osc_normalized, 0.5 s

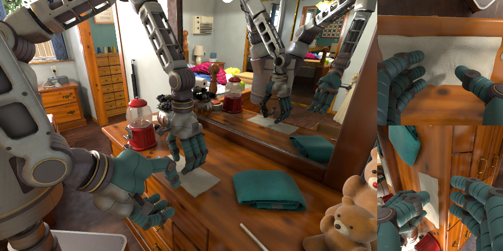R 645 -87 121, 48 53 -70, -49 -50 -71, 45, tips 0 -38 232, 37 35 235, 0 35 235, -37 35 235. L 670 178 56, 0 -1 -100, -72 69 -1, 66, tips 0 48 232, 37 -46 235, 0 -46 235, -37 -46 235. Camera 748 -548 562, -7 90 -42, 100 7 -1

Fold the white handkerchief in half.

[-0.002, -0.002, 0.000, 0.000, 0.000, 0.001, 0.55, 0.000, 0.000, 0.000, 0.000, 0.000, 0.000, 0.000, 0.000, 0.000, 0.000, 0.000, 0.000, 0.001, 0.000, -0.175, -0.005, -0.001, 0.002, 0.35, 0.000, 0.000, 0.000, 0.000, 0.000, 0.000, 0.000, 0.000, 0.000, 0.000, 0.000, 0.000]
